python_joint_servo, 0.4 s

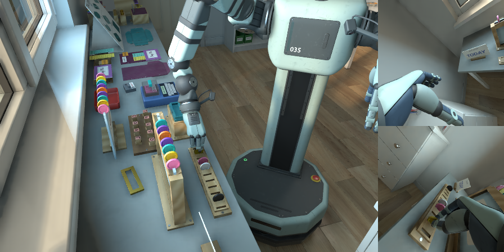R joints 125 11 -25 116 -48 13 -58, 466 -249 783, 5 3 -100, 81 58 6, 0, tips 13 32 105, 13 48 106, 5 37 63, -8 34 56. L joints 152 20 46 98 52 -18 -15, 545 137 1072, 0 0 -100, -100 0 0, 81, tips 13 10 103, 18 -89 104, 3 -89 105, -11 -90 102. Torso joints 646. Base. Camera 1090 1 1395, -72 -33 -62, -39 92 -3
right.servo_j([2.183, 0.194, -0.432, 2.023, -0.835, 0.232, -1.013])
right.gripper.move(0.000)
right.move_thumb(0.013, 0.032, 0.105)
right.move_index(0.013, 0.048, 0.106)
right.move_middle(0.005, 0.037, 0.063)
right.move_ring(-0.008, 0.034, 0.056)
left.servo_j([2.648, 0.349, 0.794, 1.709, 0.908, -0.320, -0.263])
left.gripper.move(0.081)
left.move_thumb(0.013, 0.010, 0.103)
left.move_index(0.018, -0.089, 0.104)
left.move_middle(0.003, -0.089, 0.105)
left.move_ring(-0.011, -0.090, 0.102)
torso.move(0.646)
base.move(0.000, 0.000, 0.000)

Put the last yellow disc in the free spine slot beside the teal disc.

right.servo_j([2.200, 0.190, -0.438, 2.031, -0.835, 0.223, -1.009])
right.move_thumb(0.014, 0.041, 0.102)
right.move_index(0.014, 0.038, 0.103)
right.move_middle(0.005, 0.037, 0.060)
right.move_ring(-0.008, 0.034, 0.054)
